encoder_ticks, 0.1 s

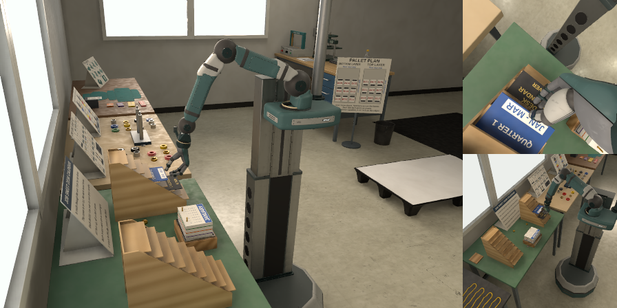R joints 102 61 98 9 172, -64 -549 996, -7 -75 -66, 2 66 -75, 15, tips 15 32 124, 21 62 125, 4 62 125. Torso joints 918. Base. Camera 1537 -814 1750, -87 31 -38, 32 95 2
3205,2739,3161,2156,4002,15,15,32,124,21,62,125,4,62,125,918,0,0,2048

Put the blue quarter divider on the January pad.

3204,2748,3142,2165,4003,15,15,33,124,21,62,125,4,62,125,918,0,0,2048
